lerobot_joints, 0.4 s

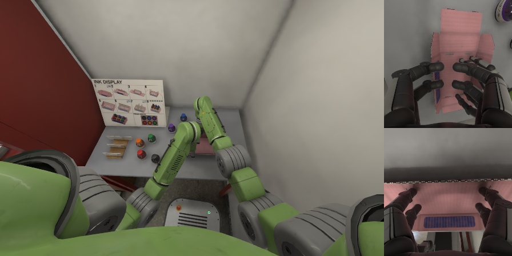R joints -24 15 56 21 133 137 -123, 487 8 20, -27 -3 -96, 11 -99 0, 116, tips 19 -66 147, 18 66 146, -18 65 147, -18 -65 147. L joints -27 -31 59 90 120 138 -22, 414 62 65, 22 2 -97, 97 11 22, 13, tips 18 15 130, 18 -14 131, -18 -15 131, -18 15 130. Torso joints 683. Base. Camera 100 9 718, 56 8 -82, 13 -99 0
{"right_j1.pos": -24.2, "right_j2.pos": 15.5, "right_j3.pos": 55.5, "right_j4.pos": 21.3, "right_j5.pos": 133.2, "right_j6.pos": 137.0, "right_j7.pos": -122.9, "right_grip.pos": 92, "right_thumb_x.pos": 18.7, "right_thumb_y.pos": -66.1, "right_thumb_z.pos": 146.6, "right_index_x.pos": 18.4, "right_index_y.pos": 65.6, "right_index_z.pos": 146.2, "right_middle_x.pos": -18.4, "right_middle_y.pos": 65.0, "right_middle_z.pos": 146.7, "right_ring_x.pos": -18.4, "right_ring_y.pos": -64.7, "right_ring_z.pos": 146.5, "left_j1.pos": -26.8, "left_j2.pos": -30.6, "left_j3.pos": 59.4, "left_j4.pos": 90.0, "left_j5.pos": 120.5, "left_j6.pos": 137.7, "left_j7.pos": -21.8, "left_grip.pos": 11, "left_thumb_x.pos": 18.4, "left_thumb_y.pos": 15.0, "left_thumb_z.pos": 130.4, "left_index_x.pos": 18.4, "left_index_y.pos": -14.5, "left_index_z.pos": 130.8, "left_middle_x.pos": -18.4, "left_middle_y.pos": -15.1, "left_middle_z.pos": 130.8, "left_ring_x.pos": -18.4, "left_ring_y.pos": 15.3, "left_ring_z.pos": 130.4, "t1.pos": 682.5, "forward.pos": 0.0, "left.pos": 0.0, "turn_left.pos": 0.0}

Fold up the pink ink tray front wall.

{"right_j1.pos": -23.8, "right_j2.pos": 14.7, "right_j3.pos": 65.6, "right_j4.pos": 15.7, "right_j5.pos": 127.2, "right_j6.pos": 145.8, "right_j7.pos": -128.0, "right_grip.pos": 83, "right_thumb_x.pos": 18.2, "right_thumb_y.pos": -63.5, "right_thumb_z.pos": 146.6, "right_index_x.pos": 18.4, "right_index_y.pos": 61.7, "right_index_z.pos": 147.6, "right_middle_x.pos": -18.4, "right_middle_y.pos": 64.7, "right_middle_z.pos": 146.3, "right_ring_x.pos": -18.4, "right_ring_y.pos": -64.2, "right_ring_z.pos": 146.4, "left_j1.pos": -9.9, "left_j2.pos": -24.6, "left_j3.pos": 71.9, "left_j4.pos": 67.3, "left_j5.pos": 116.9, "left_j6.pos": 151.5, "left_j7.pos": -46.8, "left_grip.pos": 11, "left_thumb_x.pos": 18.4, "left_thumb_y.pos": 15.1, "left_thumb_z.pos": 130.4, "left_index_x.pos": 18.4, "left_index_y.pos": -14.5, "left_index_z.pos": 130.9, "left_middle_x.pos": -18.4, "left_middle_y.pos": -14.6, "left_middle_z.pos": 130.6, "left_ring_x.pos": -18.4, "left_ring_y.pos": 15.5, "left_ring_z.pos": 130.5, "t1.pos": 682.4, "forward.pos": 0.1, "left.pos": 0.0, "turn_left.pos": 0.0}
